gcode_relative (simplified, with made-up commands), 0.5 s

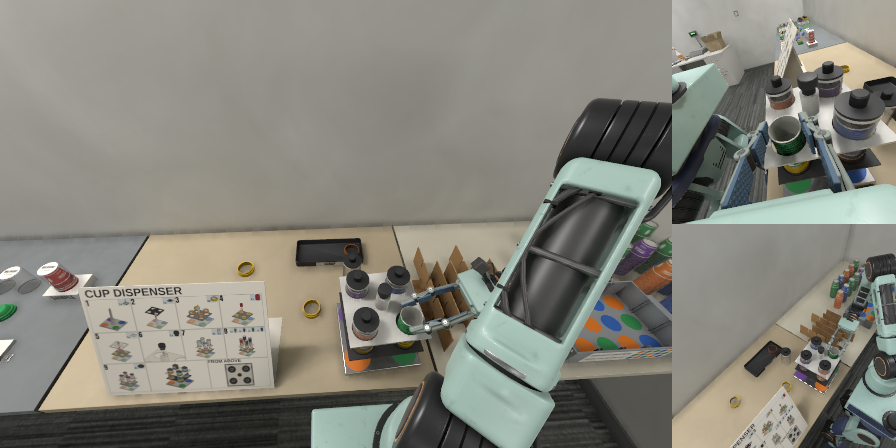R 278 -70 205, -7 90 -43, 100 8 0, 51. Base. Camera 2 130 774, 72 -4 -69, -6 -100 0

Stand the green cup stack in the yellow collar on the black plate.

G91 G1 X0.3 Y0.3 Z-10.9 A-0.4 B0.0 C0.0 S47.0
